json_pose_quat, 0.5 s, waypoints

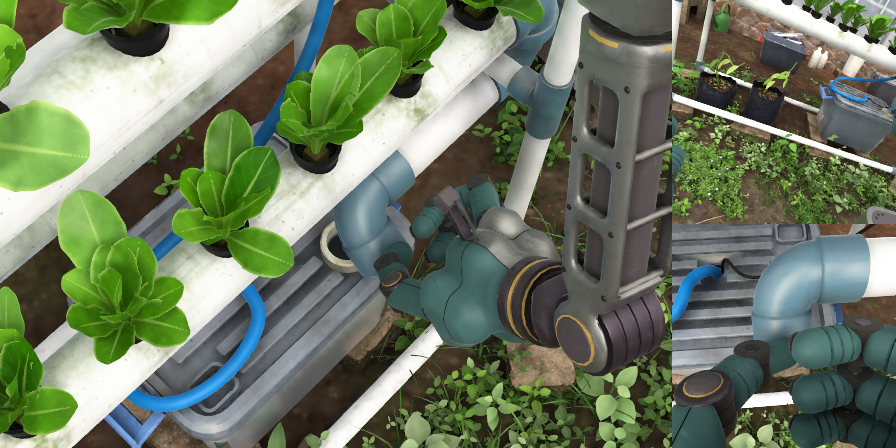R -17 -768 436, -5 -73 -68, -100 7 0, 0, tips 0 0 231, 37 18 173, 0 18 173, -37 18 173. L 647 -55 547, -1 -100 -7, -93 -2 37, 202, tips 0 120 232, 37 -117 234, 0 -117 234, -37 -117 234. Camera 443 -404 1607, -33 -34 -88, -69 72 -2
{"right": {"position": [-0.017, -0.768, 0.436], "rotation": [0.292, 0.627, -0.669, 0.271], "gripper": 0.000, "thumb": [0.000, 0.000, 0.231], "index": [0.037, 0.018, 0.173], "middle": [0.000, 0.018, 0.173], "ring": [-0.037, 0.018, 0.173]}, "left": {"position": [0.647, -0.055, 0.547], "rotation": [0.566, 0.605, -0.413, 0.378], "gripper": 0.202, "thumb": [0.000, 0.120, 0.232], "index": [0.037, -0.117, 0.234], "middle": [0.000, -0.117, 0.234], "ring": [-0.037, -0.117, 0.234]}}

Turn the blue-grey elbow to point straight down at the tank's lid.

{"right": {"position": [-0.018, -0.783, 0.397], "rotation": [0.291, 0.628, -0.670, 0.269], "thumb": [0.000, -0.001, 0.233]}, "left": {"rotation": [0.567, 0.604, -0.413, 0.379]}}
